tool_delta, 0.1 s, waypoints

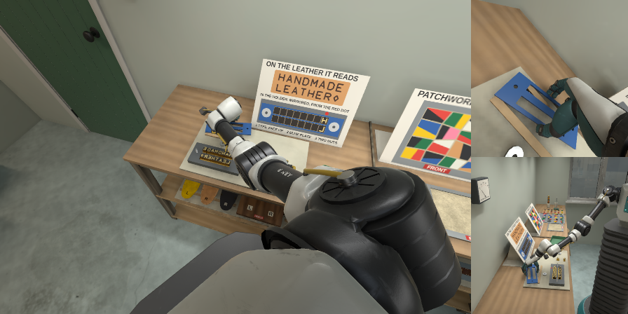R -34 708 673, 0 100 0, 0 0 100, 69, tips 15 3 124, 24 88 125, 6 88 125, -10 41 63, -22 39 57. Base. Head -38 55. Camera 739, 0 82 57, 100 0 0

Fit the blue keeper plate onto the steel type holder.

R500502501500500498496t499504500i500500500m500499500r500500501l500500501 B500500500 E501500
